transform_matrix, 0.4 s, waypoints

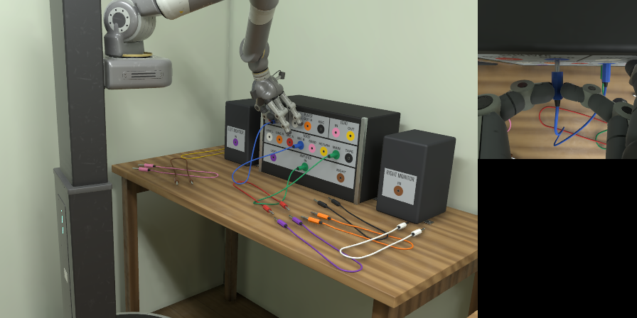R 610 56 228, 40 7 -91, 18 -98 0, 7, tips 0 -16 157, 30 94 176, 0 14 162, -30 94 176. Camera -419 -1528 599, 47 84 -27, 88 -48 3
matrix: 0.899 0.181 0.399 0.610 0.166 -0.983 0.073 0.056 0.406 0.001 -0.914 0.228; gripper: 0.007; thumb: 0.000 -0.016 0.157; index: 0.030 0.094 0.176; middle: 0.000 0.014 0.162; ring: -0.030 0.094 0.176

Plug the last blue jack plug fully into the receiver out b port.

matrix: 0.898 0.186 0.399 0.610 0.169 -0.982 0.078 0.056 0.407 -0.003 -0.914 0.228; gripper: 0.013; thumb: 0.000 -0.019 0.157; middle: 0.000 0.018 0.162
